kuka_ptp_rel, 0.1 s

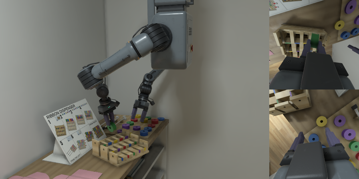R joints 12 70 -65 121 -27 -26 45, 273 -236 129, 20 36 -91, 87 -49 0, 76. L joints 59 15 -89 87 -72 -19 127, 377 -20 167, -11 -20 -97, -46 -86 23, 26. Torso joints 761. Base. Camera -230 1409 677, 29 -93 -20, -96 -29 -3

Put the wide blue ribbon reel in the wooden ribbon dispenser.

R: PTP_REL {A1 1.38, A2 -1.70, A3 -0.27, A4 -0.32, A5 -5.75, A6 -3.69, A7 3.58}
L: PTP_REL {A1 2.11, A2 1.26, A3 -2.41, A4 1.48, A5 -0.05, A6 -0.04, A7 1.51}
L: GRIP(0.0)
